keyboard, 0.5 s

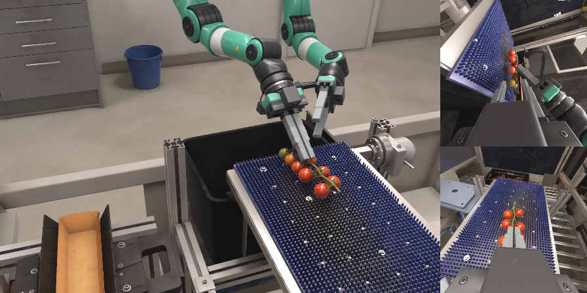R 174 503 731, 32 57 -75, -92 0 -40, 3. L 218 507 852, -33 17 -93, -19 -98 -11, 33. Base. Camera 566, 0 55 83, 100 -1 0

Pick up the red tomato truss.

R> x3 B -135 -5 0.1
